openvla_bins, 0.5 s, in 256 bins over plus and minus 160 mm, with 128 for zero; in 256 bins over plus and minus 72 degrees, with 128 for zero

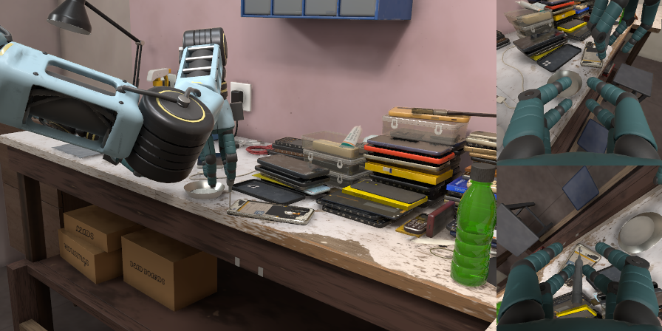R -52 13 976, 10 96 26, -20 -24 95, 44, tips 19 -30 131, 19 30 131, -19 11 130, -19 -13 131. L -160 0 1065, 89 46 -3, -17 27 -95, 20, tips 19 18 131, 19 -18 131, -19 -18 131, -19 18 131. Camera 1070, 1 -96 -27

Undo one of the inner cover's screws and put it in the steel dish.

128 128 128 128 128 128 100 128 128 128 128 128 128 128 128 128 128 128 128 128 128 128 128 128 128 46 128 128 128 128 128 128 128 128 128 128 128 128
